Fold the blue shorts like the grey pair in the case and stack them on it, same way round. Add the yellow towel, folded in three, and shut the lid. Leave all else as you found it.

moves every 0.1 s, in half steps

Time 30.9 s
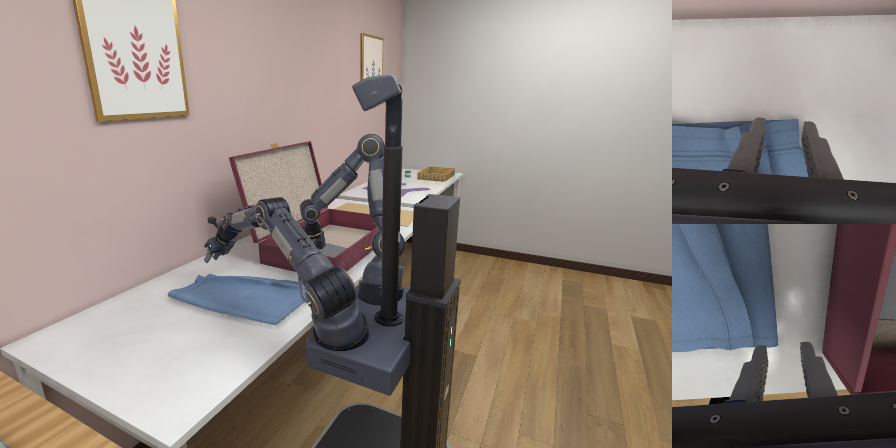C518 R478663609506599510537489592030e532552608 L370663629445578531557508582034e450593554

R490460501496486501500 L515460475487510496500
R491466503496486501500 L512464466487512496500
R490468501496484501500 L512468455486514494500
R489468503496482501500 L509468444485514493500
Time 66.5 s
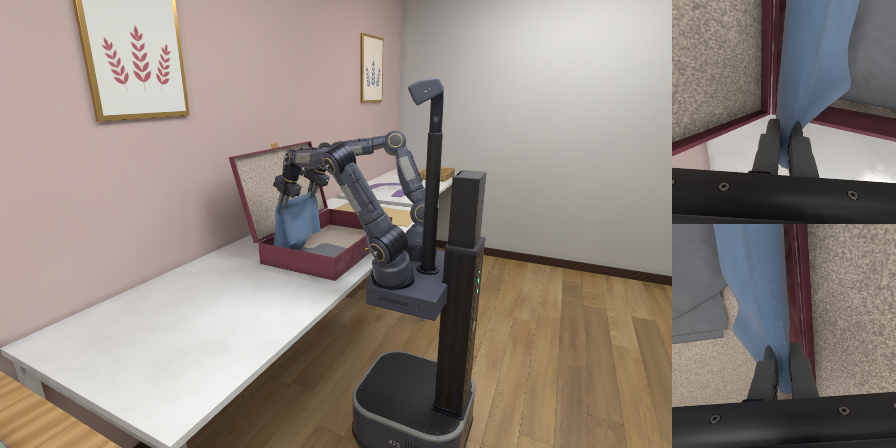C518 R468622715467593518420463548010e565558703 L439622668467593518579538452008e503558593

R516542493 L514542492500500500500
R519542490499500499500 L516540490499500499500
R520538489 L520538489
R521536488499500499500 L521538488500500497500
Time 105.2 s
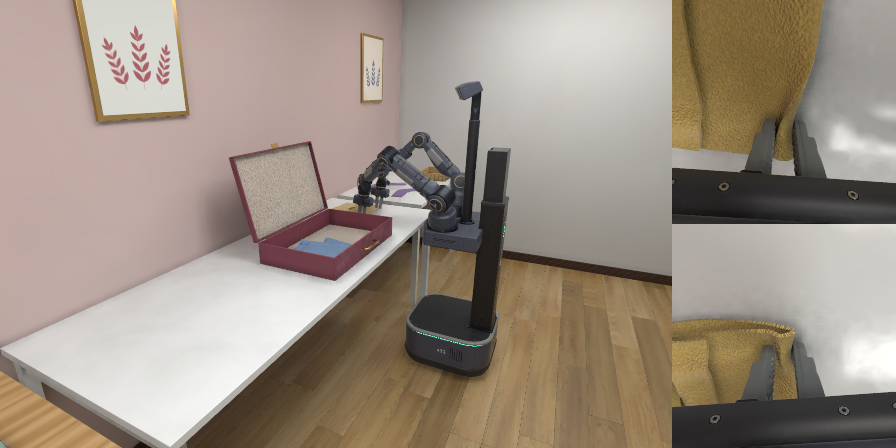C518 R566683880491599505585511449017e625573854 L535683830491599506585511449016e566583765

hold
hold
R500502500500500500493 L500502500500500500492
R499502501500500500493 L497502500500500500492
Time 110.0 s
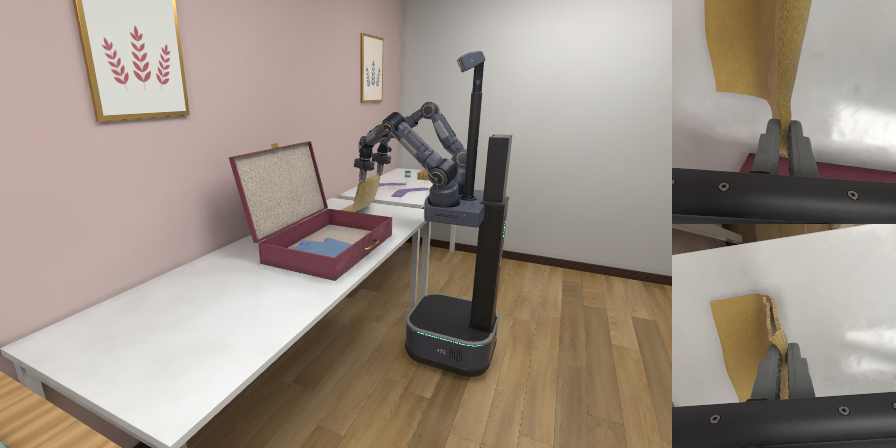C518 R566627880488599507585514449006e637530850 L536627829488599507585514449008e572541758

R507416496503500503500 L507416496501500504500
R507418496 L507418496
R509422494501500501500 L509422494501500501500
R507426496503500503500 L509426494503500503500
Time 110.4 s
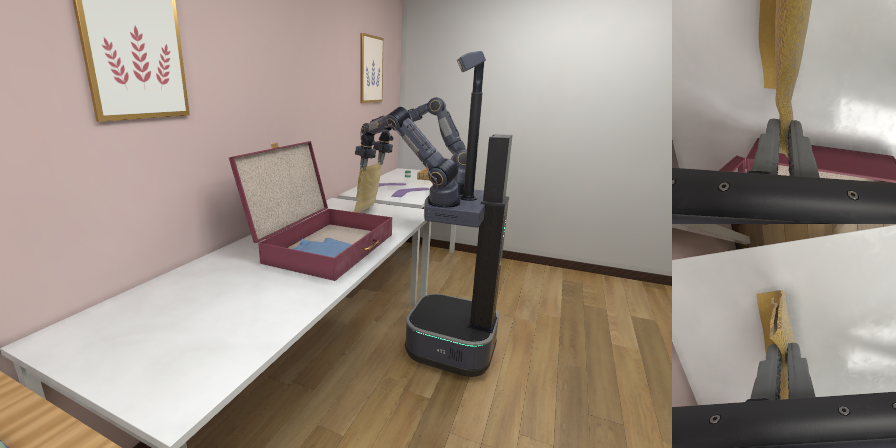C518 R568610879486599508585516449006e645525847 L537610829486599508584516449008e577535754

R509424494 L510424496501500504500
R510426493500502503500 L511426495501500504500
R511426492501502504500 L511426492
R514426492503500503500 L513426490501500501500
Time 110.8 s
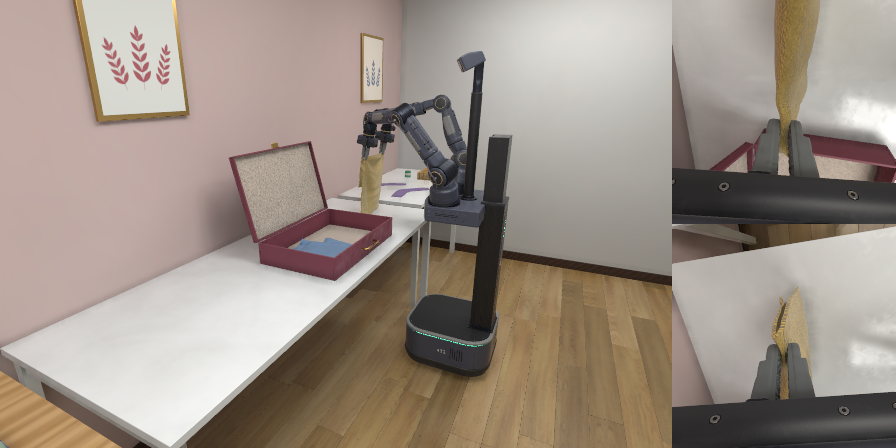C518 R569594879483598509584519449006e651522846 L539594828483598509584519449008e581531751

R514424492503498503500 L514424492503500503500
R514426492 L514426492501500504500
R516428490501500504500 L514428492501500504500
R514434492 L514432492
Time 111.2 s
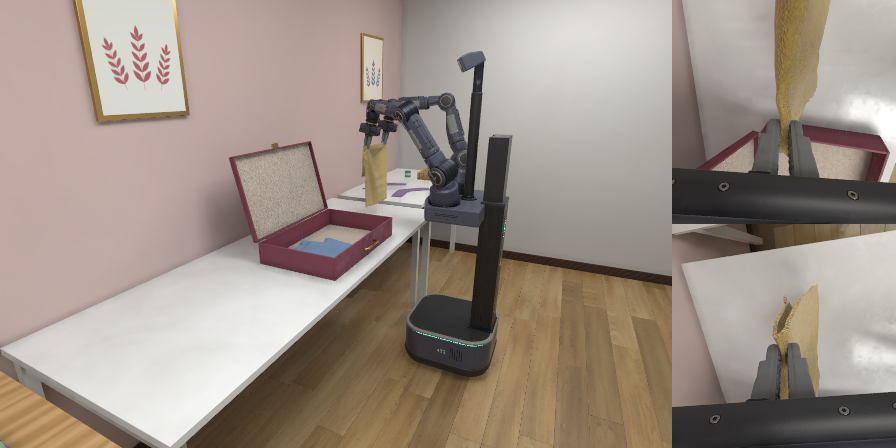C518 R572578877481598510584522450006e658519844 L542578826481598510583522449008e585527749

R513438490 L516438490501500501500
R511446492501500501500 L511446492501500501500
R510454493 L510456493500500503500
R509466494501500501500 L509468494500500503500
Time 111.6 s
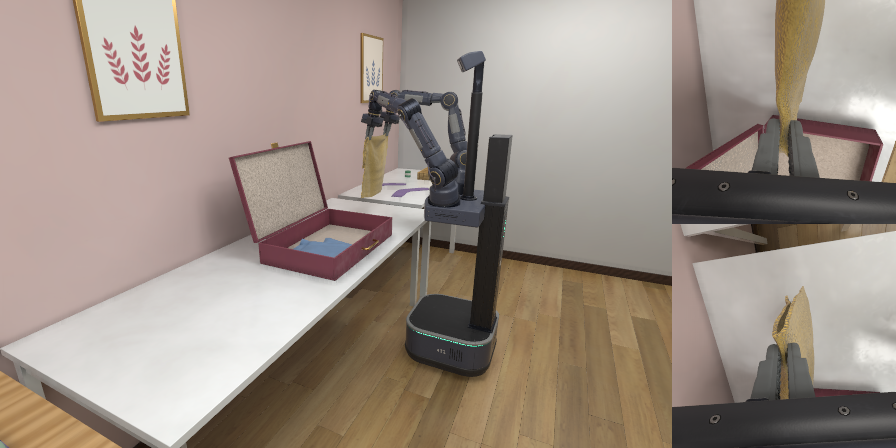C518 R575566876480597511583523450006e660519844 L544567825479597511583524449008e588526748

R506482497 L504482496
R503494497 L503492497
hold
hold
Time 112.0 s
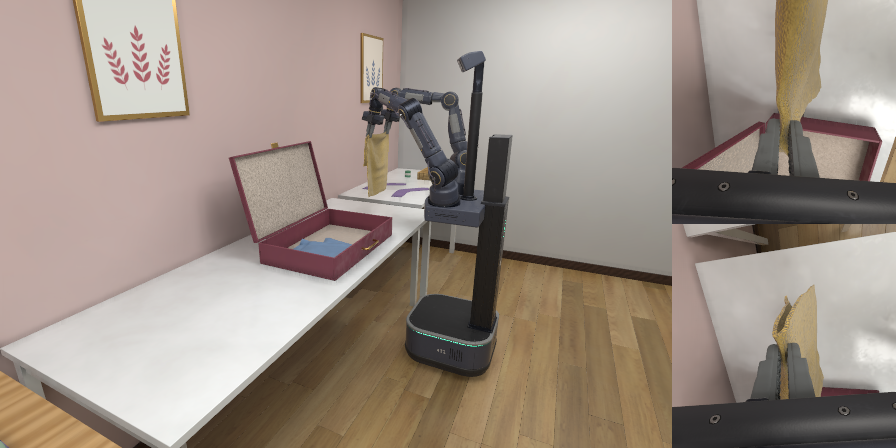C518 R575564875479597511583524450006e661518843 L545564825479597511583524450008e589525748

hold
hold
hold
hold
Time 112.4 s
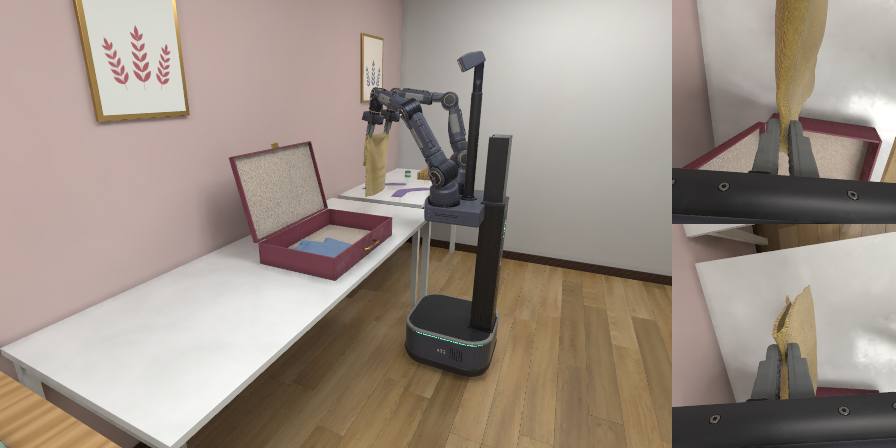C518 R575564875479597511583524450006e661518843 L545564825479597511583524450008e589525748

hold
hold
hold
hold
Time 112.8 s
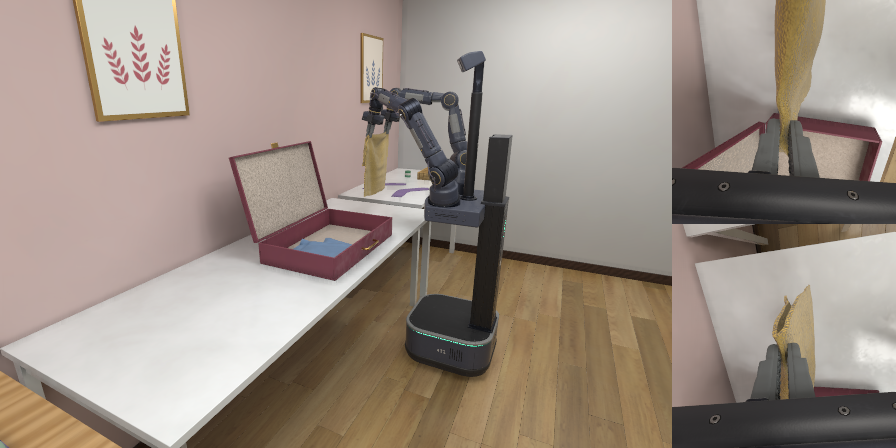C518 R575564875479597511583524450006e661518843 L545564825479597511583524450008e589525748

hold
hold
hold
hold
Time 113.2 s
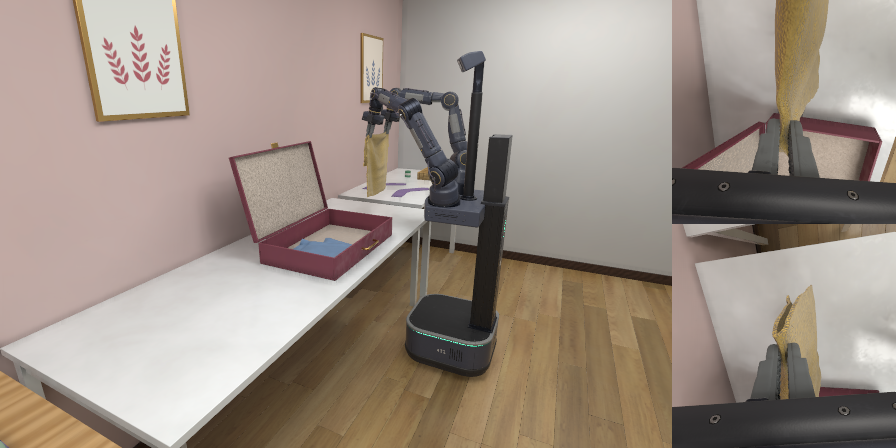C518 R575564875479597511583524450006e661518843 L545564825479597511583524450008e589525748

hold
hold
hold
hold
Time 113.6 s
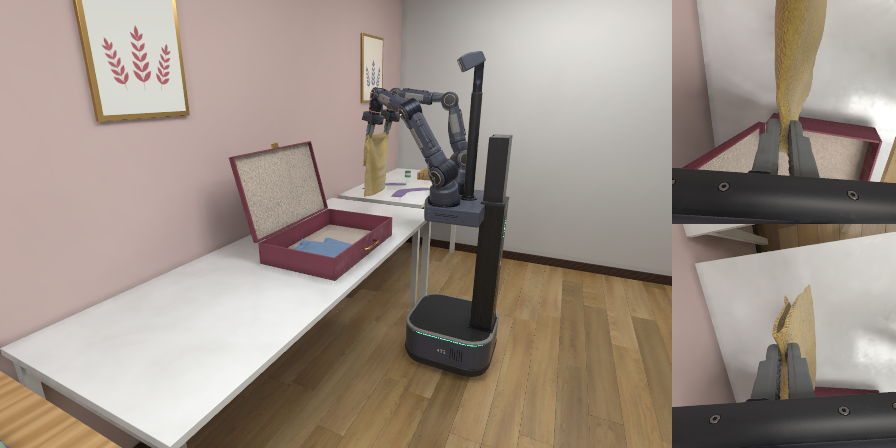C518 R575564875479597511583524450006e661518843 L545564825479597511583524450008e589525748

hold
hold
hold
hold
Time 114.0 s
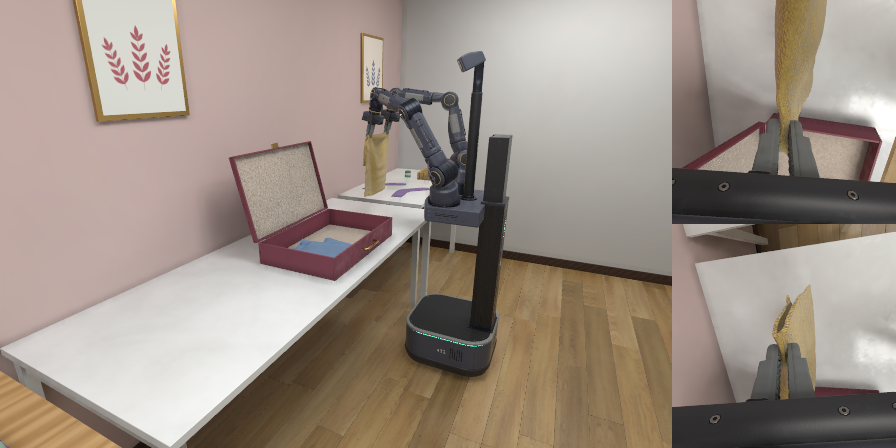C518 R575564875479597511583524450006e661518843 L545564825479597511583524450008e589525748

hold
hold
hold
hold
hold
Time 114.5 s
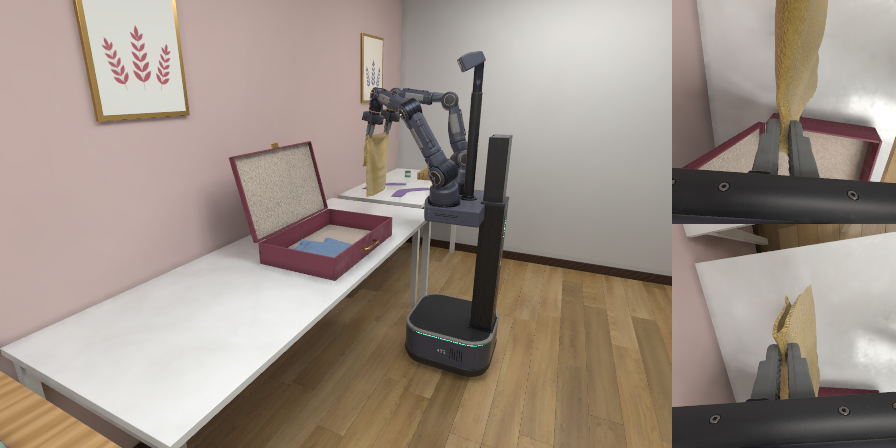C518 R575564875479597511583524450006e661518843 L545564825479597511583524450008e589525748

hold
hold
hold
hold
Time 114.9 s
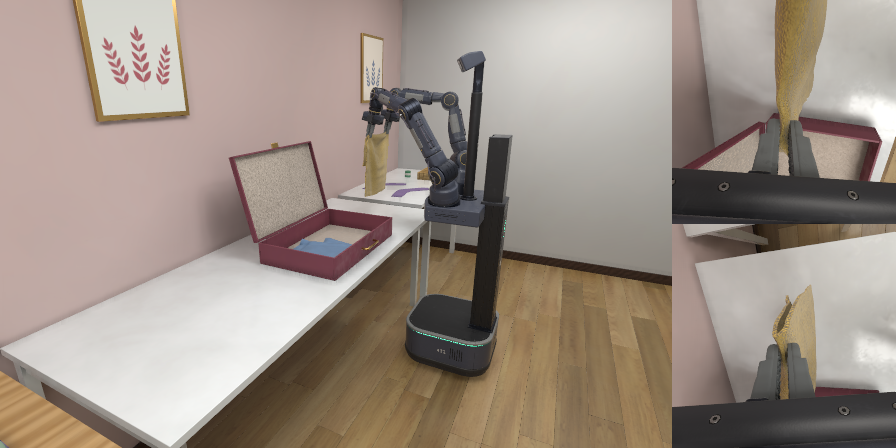C518 R575564875479597511583524450006e661518843 L545564825479597511583524450008e589525748

hold
hold
hold
R492498494501492501500 L507498487501492499500
R480498491503484503500 L513498476504484499500
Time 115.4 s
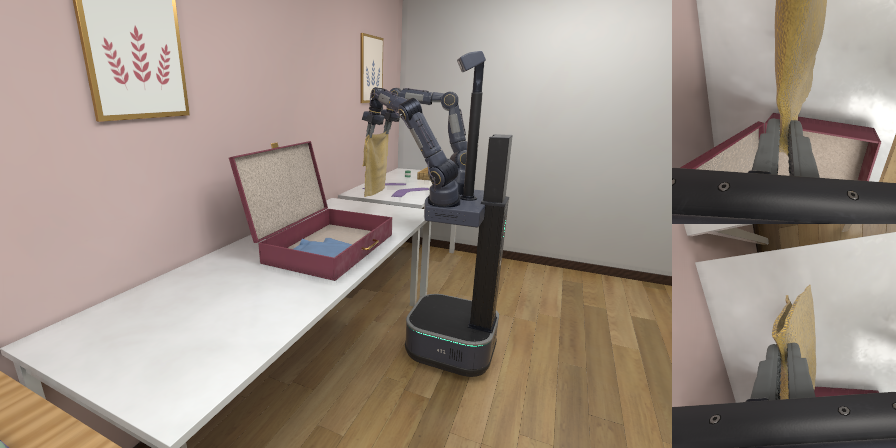C518 R574564875479597511584524452006e660519843 L545564824479597511584524452008e589525748

R473498487503478503500 L516498468506478497500
R472498485503476503500 L519498465504474496500
R466498485506474503500 L520498464506472494500
R463498483506470503500 L523498461506470494500
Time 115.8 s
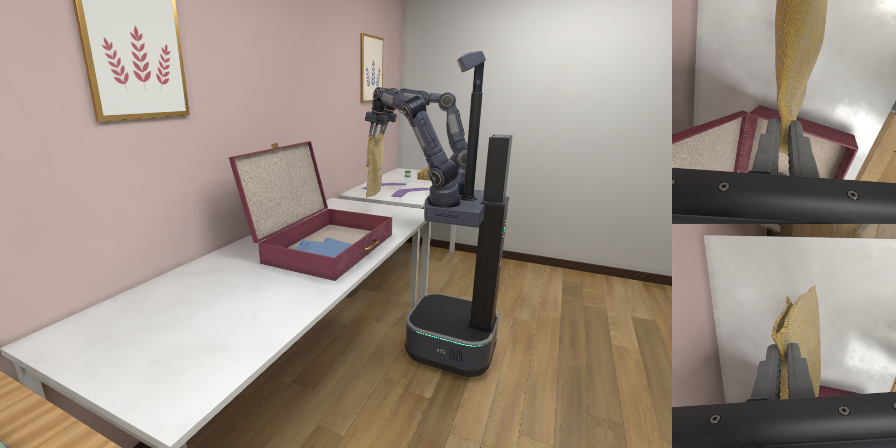C518 R567564873475596510591527468006e656520843 L549564817479597511592523469008e593522740

R465498481504470504500 L523498461504470496500
R465498481506472506500 L523498466504472496500
R468498481506474506500 L523498472504474496500
R468500478506474503500 L523498472504474496500
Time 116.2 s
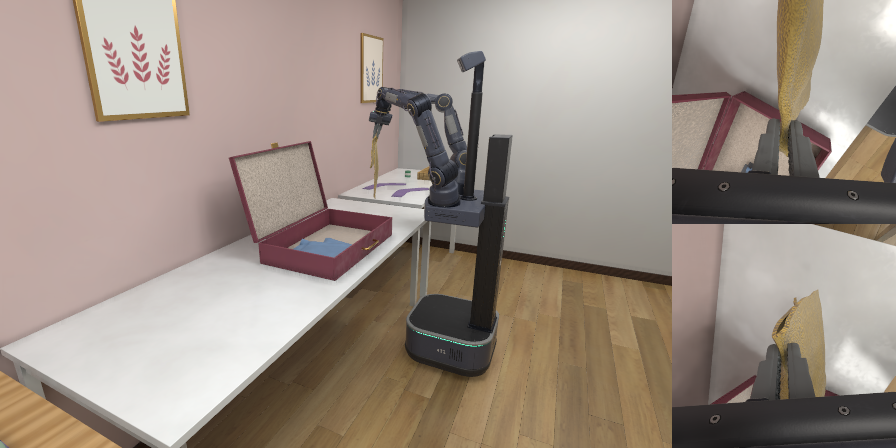C518 R560564869470595507595530489006e652521844 L553564810480597510597521490008e597520733

R468500478506476503500 L522498473504474496500
R466498477506476506500 L520498475504474496500
R466498474506474506500 L522498476504474496500
R469498474507476504500 L523498478504474496500
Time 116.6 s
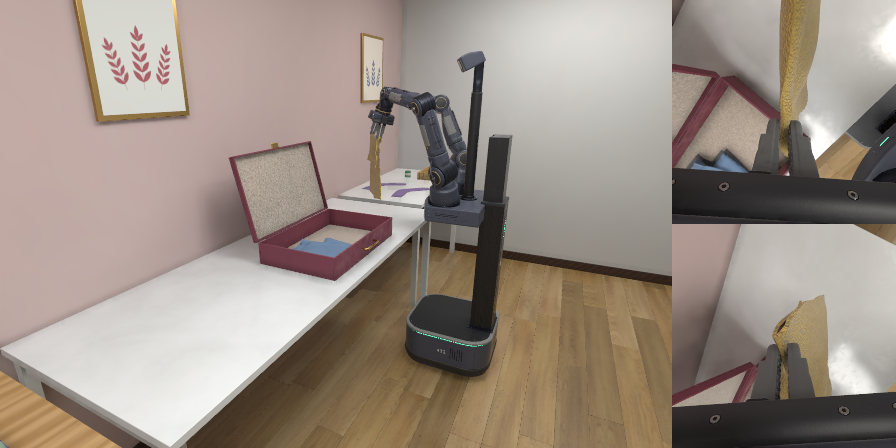C518 R552564864466594505594533508006e647522843 L558564805481598510598518510008e601519728

R468498473507476504500 L523500481504474496500
R468498470507476504500 L521498482504474496500
R468498470507476504500 L521498485504474496500
R469498468507476507500 L521498485504474496500
